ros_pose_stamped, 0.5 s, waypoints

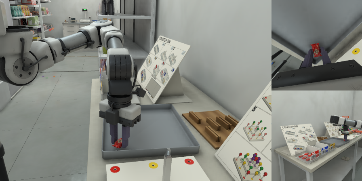R 486 -207 888, -1 0 -100, 53 -85 -1, 27. Base. Camera 274 -707 1247, 44 83 -35, 89 -46 2
pose: {position: {x: 0.4861, y: -0.2070, z: 0.8879}, orientation: {x: -0.961, y: -0.277, z: 0.002, w: 0.002}}
gripper: {position: 0.0272}
base: {forward: 0.0000, left: 0.0000, turn_left: 0.000}

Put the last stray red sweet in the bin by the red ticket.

pose: {position: {x: 0.5118, y: -0.1246, z: 0.9446}, orientation: {x: -0.946, y: -0.325, z: 0.000, w: 0.000}}
gripper: {position: 0.0240}
